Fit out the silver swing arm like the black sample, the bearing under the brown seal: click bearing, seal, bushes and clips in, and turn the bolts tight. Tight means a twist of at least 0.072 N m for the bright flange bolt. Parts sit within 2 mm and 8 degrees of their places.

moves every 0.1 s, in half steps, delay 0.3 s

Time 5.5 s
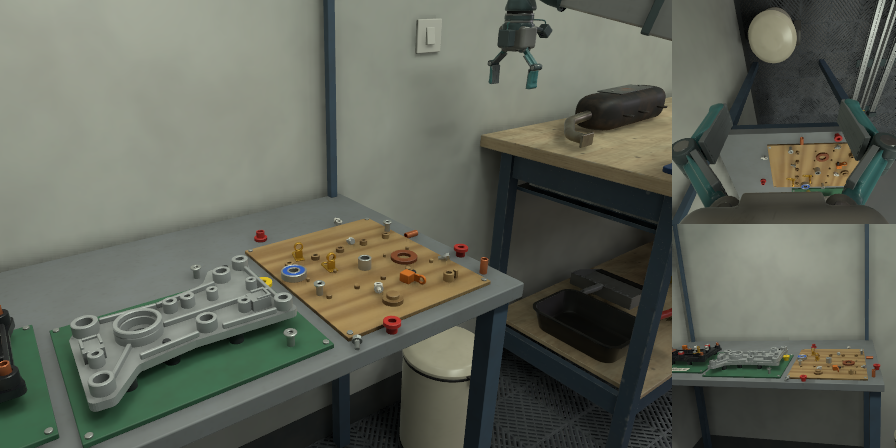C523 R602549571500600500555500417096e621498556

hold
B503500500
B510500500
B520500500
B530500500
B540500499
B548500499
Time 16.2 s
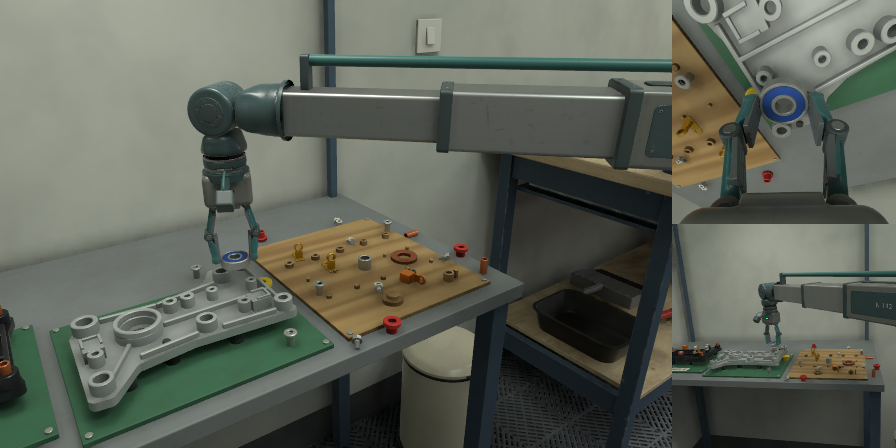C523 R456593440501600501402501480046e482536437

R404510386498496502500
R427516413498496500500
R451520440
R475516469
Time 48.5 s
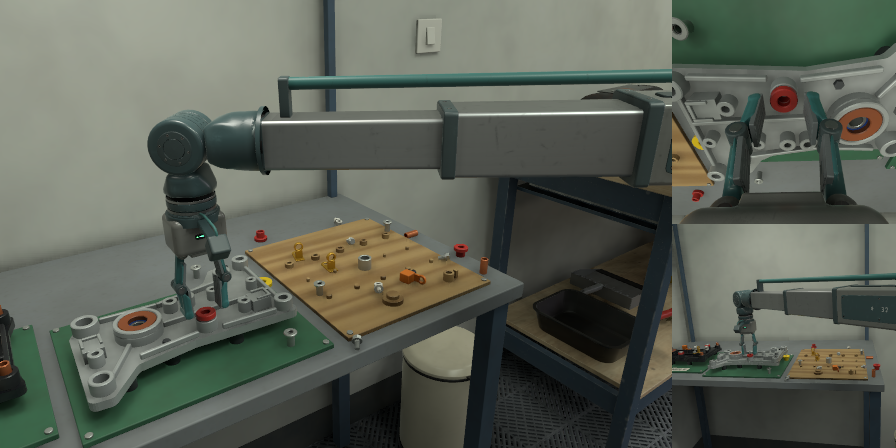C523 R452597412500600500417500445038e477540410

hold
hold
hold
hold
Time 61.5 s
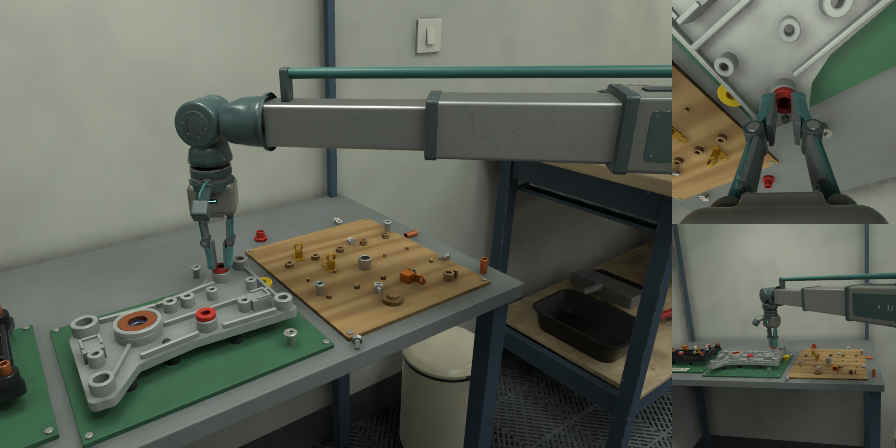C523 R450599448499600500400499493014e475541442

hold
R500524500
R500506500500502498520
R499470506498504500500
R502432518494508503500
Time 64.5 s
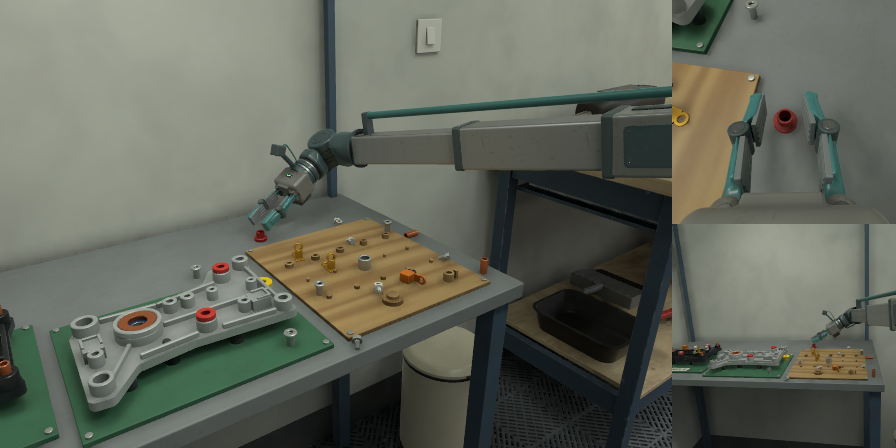C523 R459610513440550438428500569035e511577532

hold
R500500500500500500465
hold
hold
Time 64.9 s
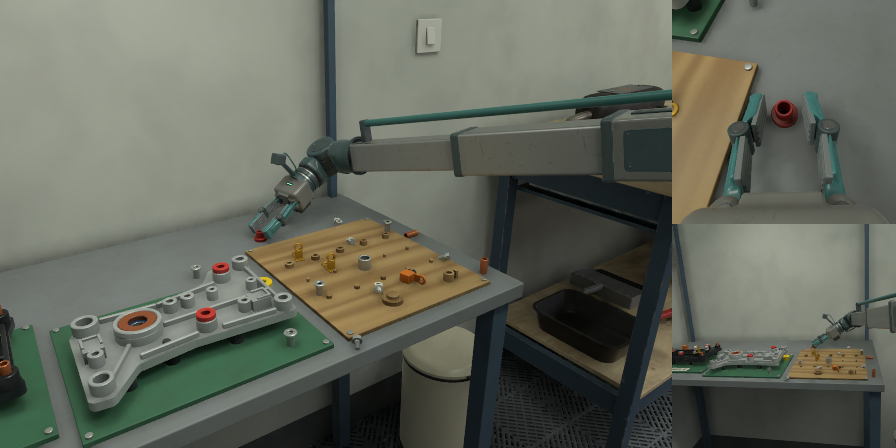C523 R459613513441550437427500568035e511579533

hold
hold
hold
hold
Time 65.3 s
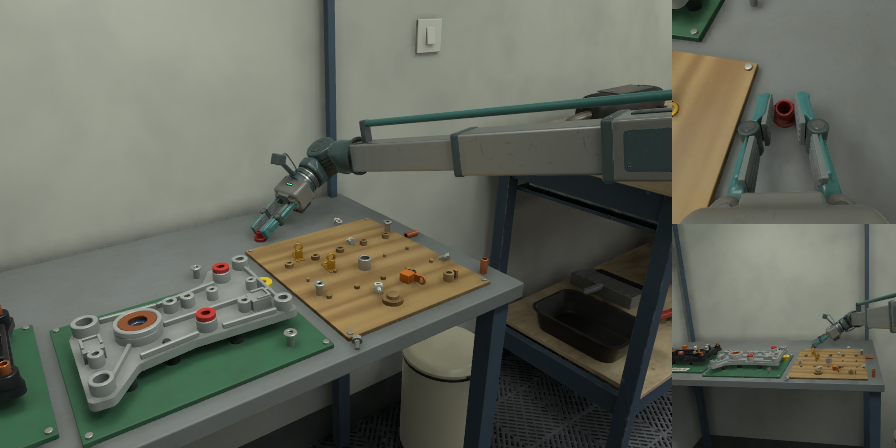C523 R459613513441550437427500568017e511579533

hold
hold
hold
R500488500
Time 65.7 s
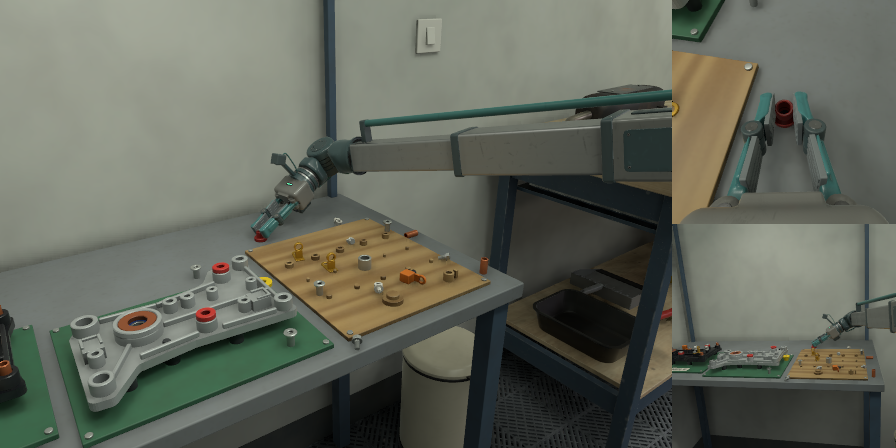C523 R459613513441550437427500568016e511579533

R502470500502500498500
R506440497509502489500
R513416493519502476500
R526416487536504452500
R538430482552504432500
R547458479564506419500
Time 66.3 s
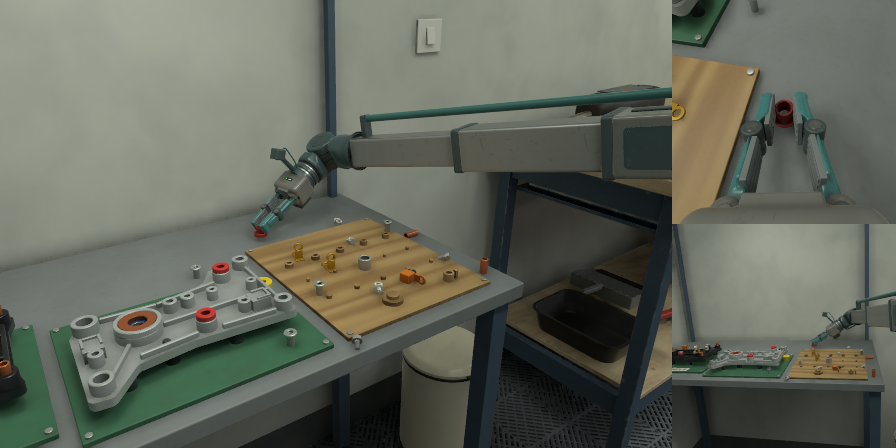C523 R459609513441552438427500569016e511575532

R553480480570510413500
R554494482574512414500
R554502482576512414500
R554506482578512414500
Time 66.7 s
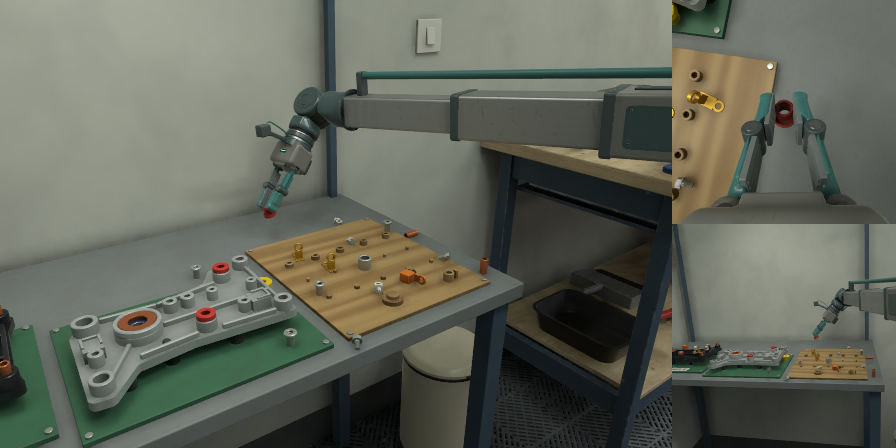C523 R464597510462581455430506571016e505550521

R552514482578512416500
R546534483573510424500
R540558484564508435500
R527574489543506457500
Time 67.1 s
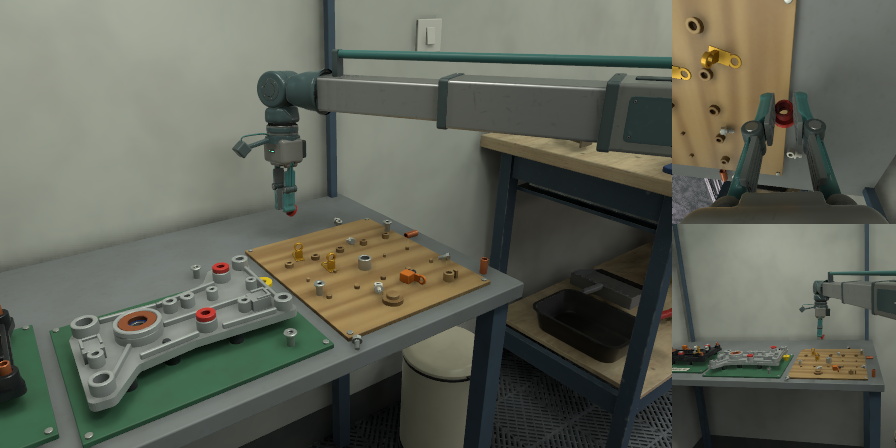C523 R474597507511599499439507579016e488541492

R515578494
R504560498509500491500
R502540500
R500520500
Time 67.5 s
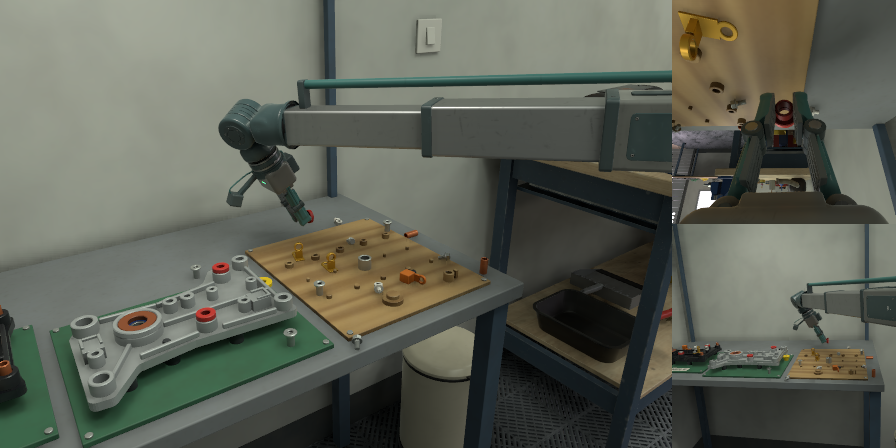C523 R480606505544585529445500583016e478557478

hold
hold
hold
hold
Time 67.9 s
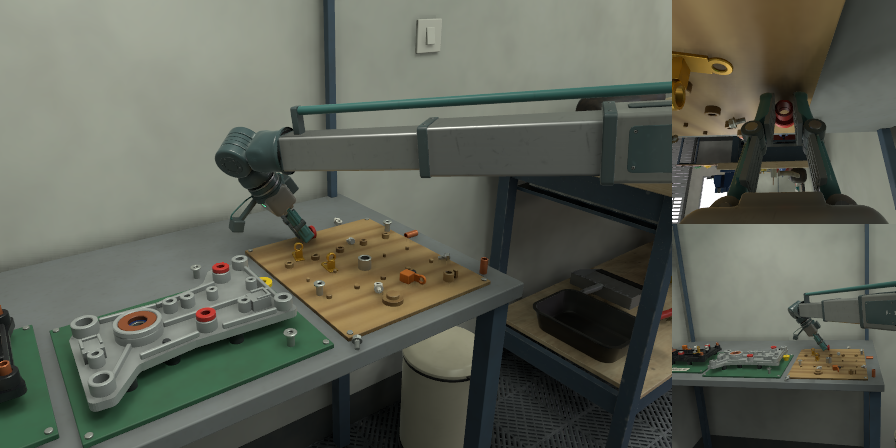C523 R480612505546584531444500583016e477562477

R500502500500500500515
hold
hold
hold
hold
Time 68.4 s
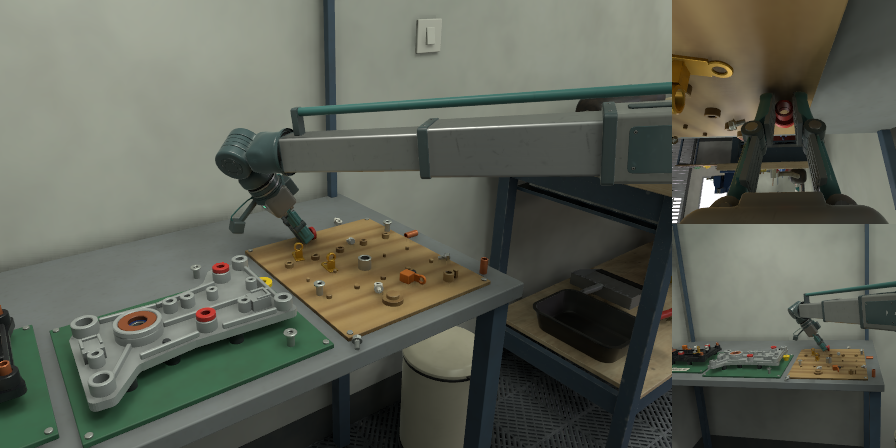C523 R480612505545584531444500583017e477562477

hold
R500494500
R500480500
R502464500492500513500
R506454503478500534500
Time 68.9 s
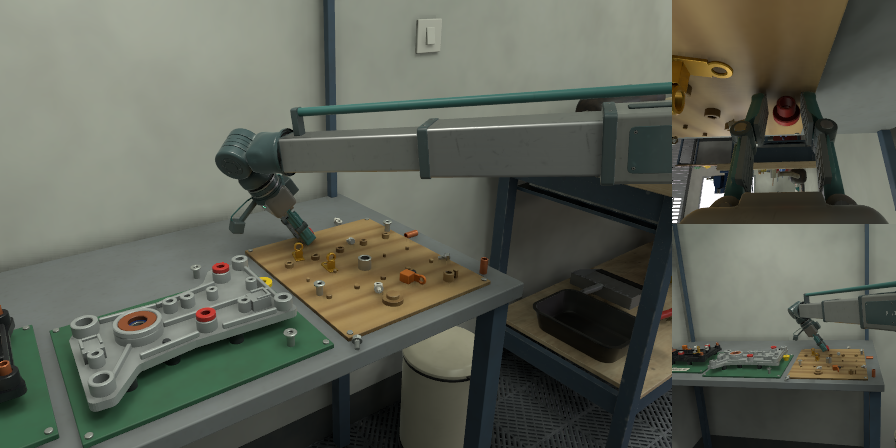C523 R480612505545584531444500583032e477562477

R511458507461500558500
R515472510447500576500
R515486510437500589500
R515494510435500595500
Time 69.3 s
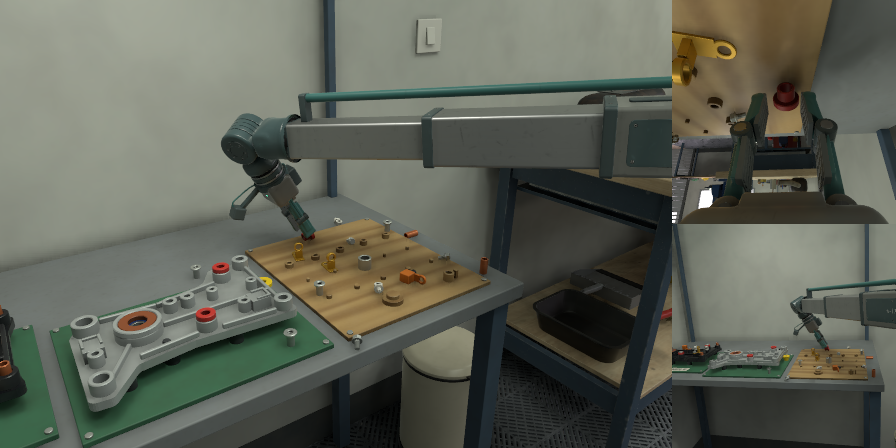C523 R481607505537590525444499583032e481556479

R515494510434500597513
R515494512434502599500
R515492512434502597500
R517492514437502593500
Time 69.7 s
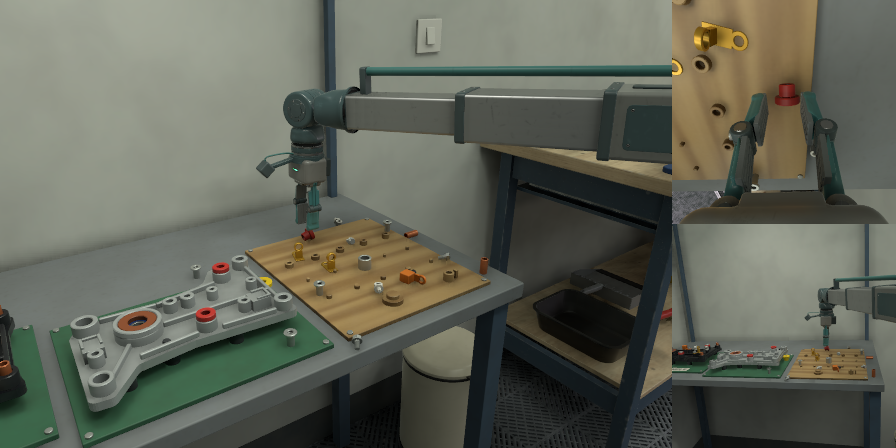C523 R483605506490599493444500583032e506547495

R515492514446502580500
R513494514461502562500
R507496509475500541500
R504498504485500522500
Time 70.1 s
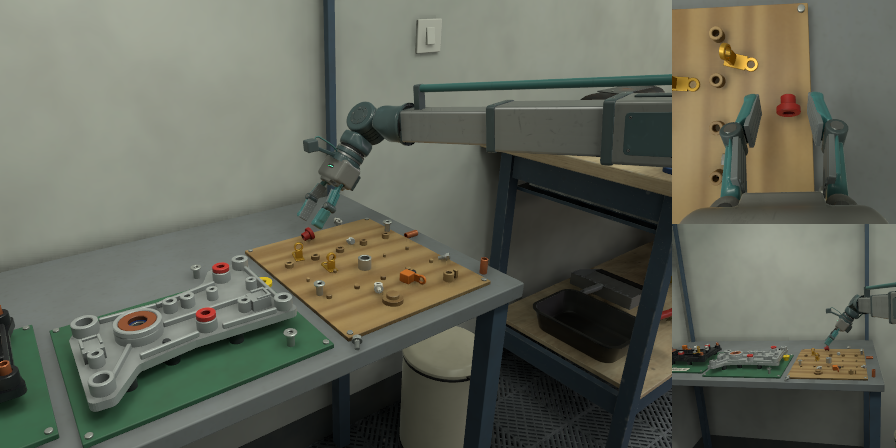C523 R486604508443572461444500583045e534558511

hold
hold
R500500500500500500500
hold
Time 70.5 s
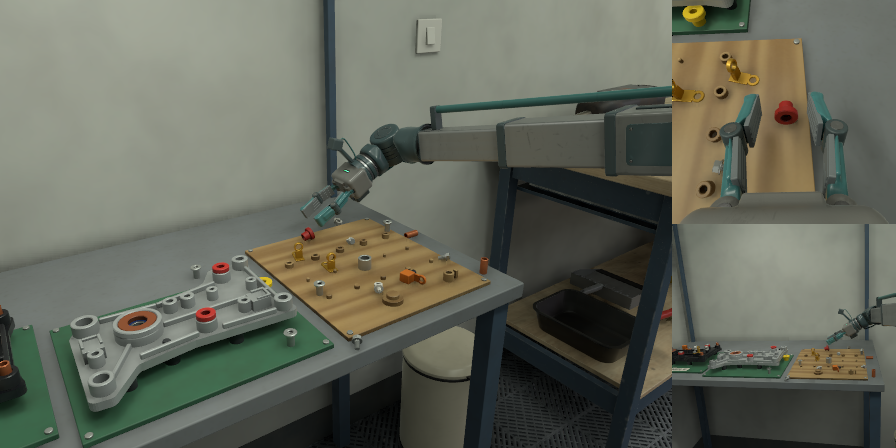C523 R487603509428551453445499583045e545570518

R500502500
R496512498500498500500
R494526497500496500500
R494542497
R496550500500496500500
R498542500
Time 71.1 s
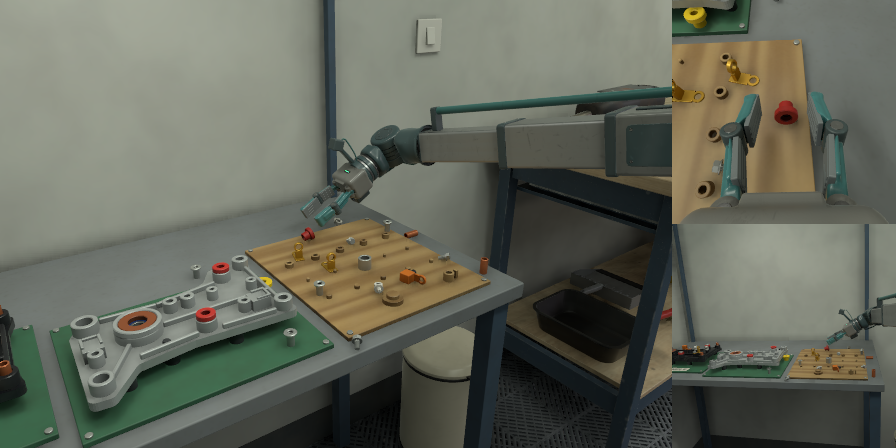C523 R487604509428550452445500583045e545571519

R500530502
hold
R500506500
hold
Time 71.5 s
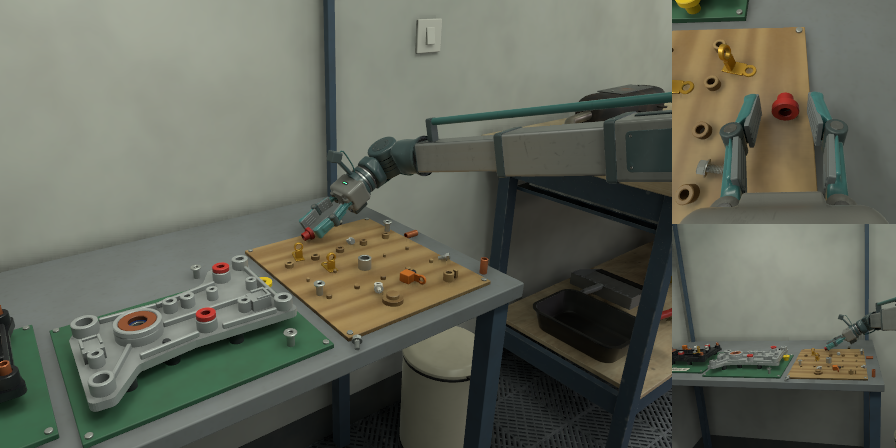C523 R486611509429550451443500582045e544577520

R500500500500500498460
R500500500500500498460
R500500500500500500460
R500500500500500500462
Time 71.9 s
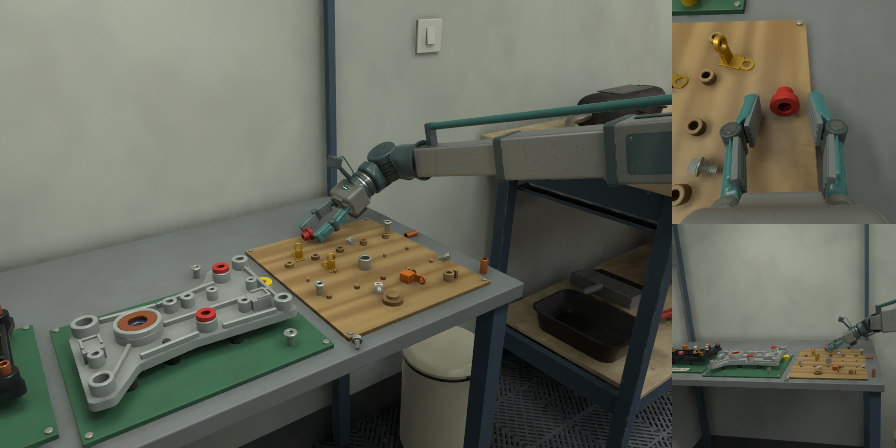C523 R486613509429550451443500582045e544578520

hold
hold
hold
hold
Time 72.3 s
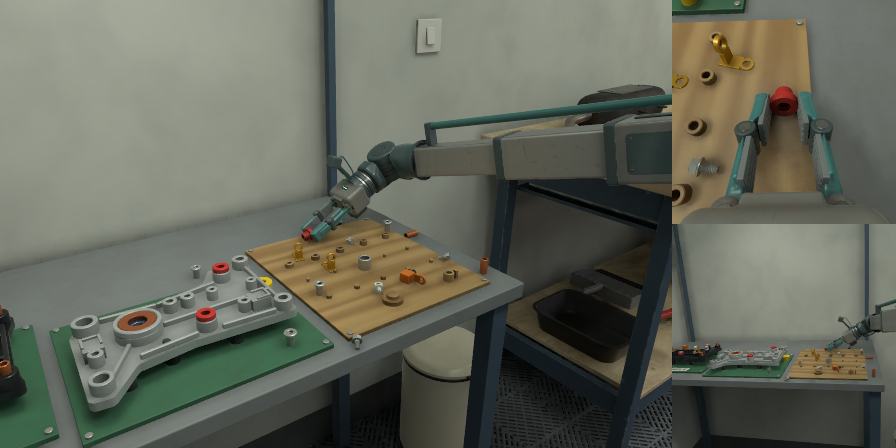C523 R486613509429550451443500582025e543578520

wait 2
R500484500
R498466496
R492434481502500496500
R482410460507500491500
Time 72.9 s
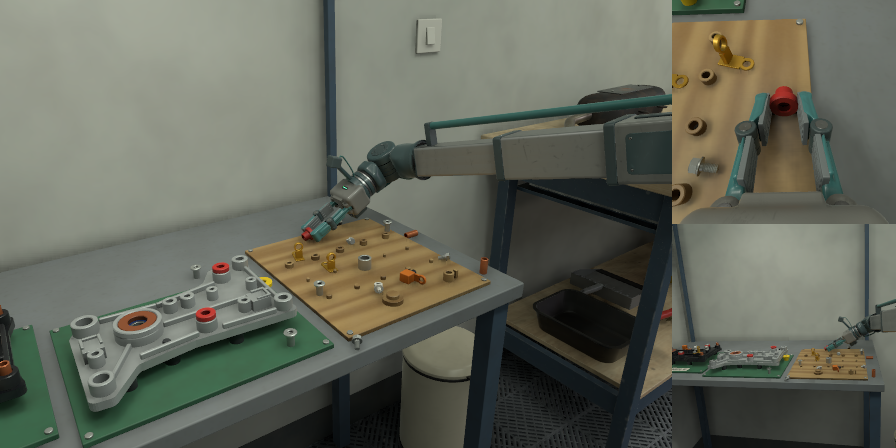C523 R486613509429551451443500582025e543578520

R466406424512500483500
R452420392517500476500
R441446364522500470500
R435470350524502467500
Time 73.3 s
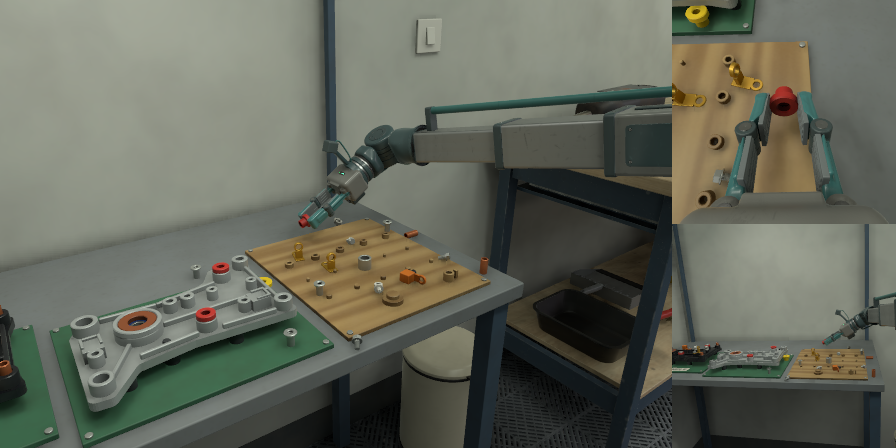C523 R484600504432555452443500582025e541565514

R433486345524502465500
R431492343524502465500
R431494343524500465500
R431494343526500465500
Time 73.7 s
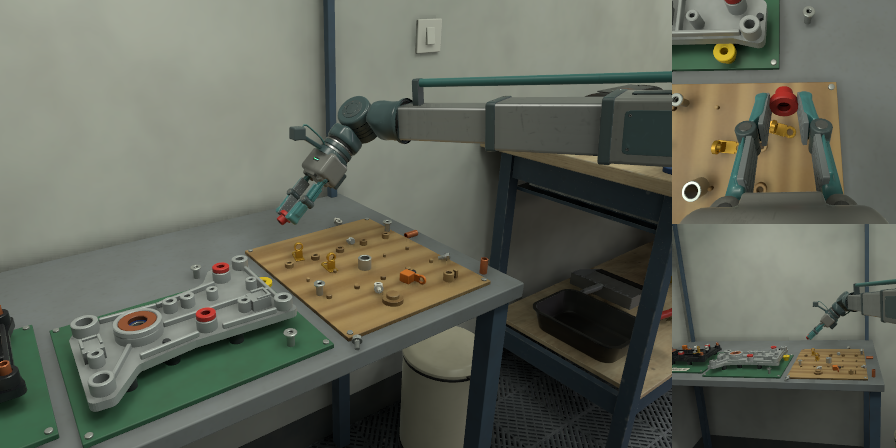C523 R475593484441570459443500582025e531553496

R431494343526500465500
R431494343526500465500
R433494343524500463500
R433494343524500463500
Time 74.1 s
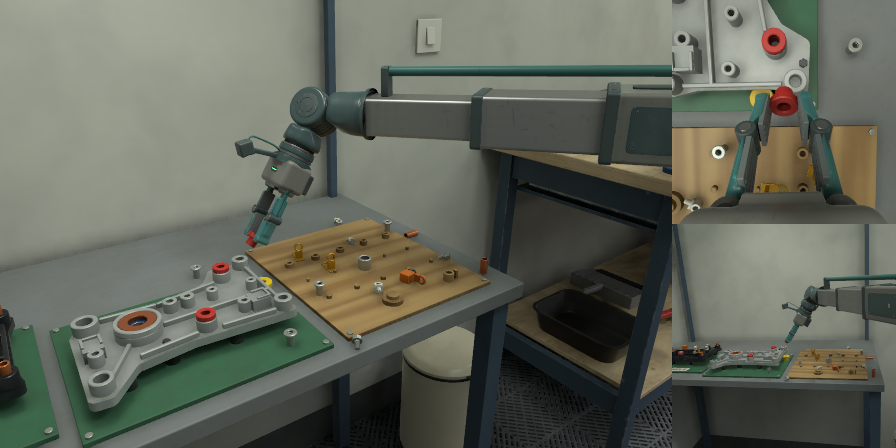C523 R463593458457585470443500582025e513544469

R431494343524500463500
R431494343526502465500
R431494343526502465500
R433492343526500465500
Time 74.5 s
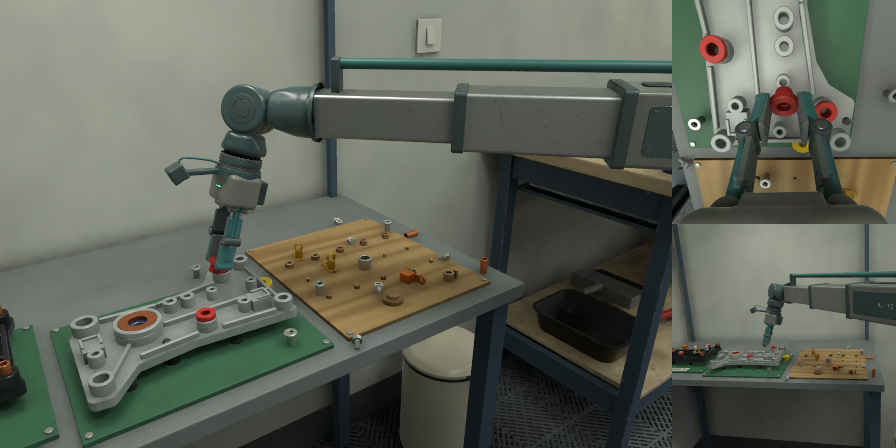C523 R452592433477596483443501582025e492538440

R433494343524500465500
R433498343524500465500
R436510354524502467500
R445522369522500470500
